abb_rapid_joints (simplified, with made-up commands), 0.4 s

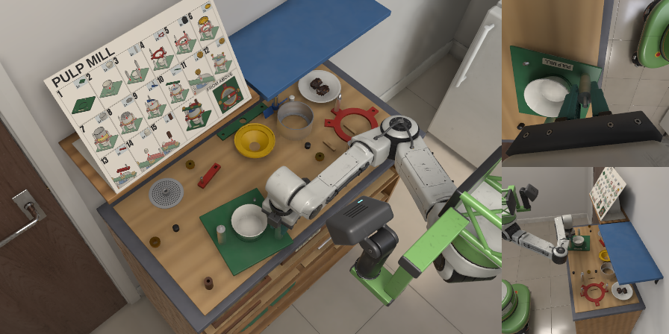R joints 38 77 -93 131 78 -96 -10, 722 138 98, 0 0 -100, -98 -21 0, 23. Torso joints 400. Base. Camera 341 601 1359, 39 -36 -85, -68 -74 0
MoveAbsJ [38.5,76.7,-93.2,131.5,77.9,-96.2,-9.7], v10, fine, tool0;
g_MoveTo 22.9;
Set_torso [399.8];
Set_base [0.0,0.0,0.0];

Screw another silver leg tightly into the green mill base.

MoveAbsJ [38.5,76.2,-92.9,131.4,77.6,-96.8,40.4], v10, fine, tool0;
g_MoveTo 0.2;
Set_torso [398.8];
